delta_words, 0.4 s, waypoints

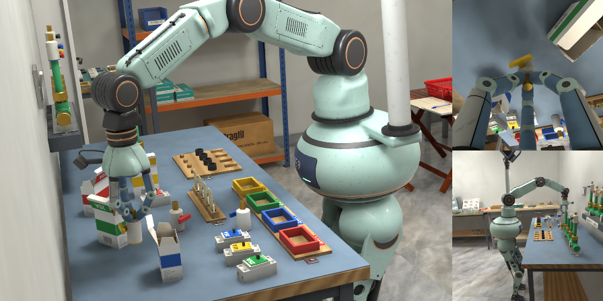R -228 476 1122, -1 100 0, 52 0 85, 8, tips 0 -12 146, 10 6 146, -11 6 146. Base. Camera 574, -2 30 95, 100 8 0

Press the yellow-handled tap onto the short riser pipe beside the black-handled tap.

R left 10 up 80 away 50 ccw 13 open 12t500524484i471484476m530482475 B499499500
